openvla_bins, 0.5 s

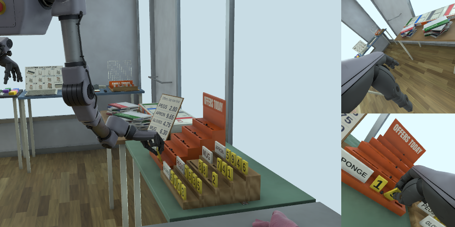R -57 167 1659, 46 86 21, 87 -49 12, 0, tips 14 40 124, 21 55 125, 5 55 124, -12 43 56, -28 40 51. L -833 -173 2021, 2 98 19, -24 19 -95, 96, tips 15 12 123, 26 -105 124, 5 -106 125, -16 -106 122, -40 -102 103. Base. Camera 547, -2 -98 -19

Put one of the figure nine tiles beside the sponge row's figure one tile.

136 133 137 92 119 165 0 128 128 128 128 128 128 128 128 128 128 128 128 128 128 128 128 128 128 128 128 128 255 128 128 128 128 128 128 128 128 128 128 128 128 128 128 128 128 128 128
